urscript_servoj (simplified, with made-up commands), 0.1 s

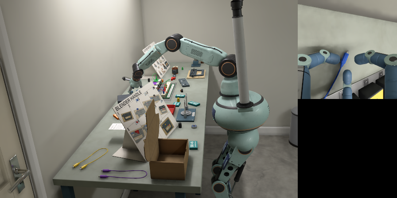R joints 16 57 67 -48 31 141, 682 -307 902, 32 -51 -80, -53 -80 30, 31, tips 0 -23 133, 20 11 133, -20 12 133. Torso joints 306. Base. Camera 72 1810 1629, 22 -91 -34, -98 -20 -9
servoj([0.2809, 1.0009, 1.1630, -0.8433, 0.5349, 2.4595])
rq_move(200)
set_thumb([0.000, -0.023, 0.133])
set_index([0.020, 0.011, 0.133])
set_middle([-0.020, 0.012, 0.133])
set_torso([0.306])
set_base([0.000, 0.000, 0.0000])

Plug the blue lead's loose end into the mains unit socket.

servoj([0.3035, 1.0163, 1.1897, -0.8921, 0.4829, 2.4907])
set_index([0.021, 0.011, 0.132])
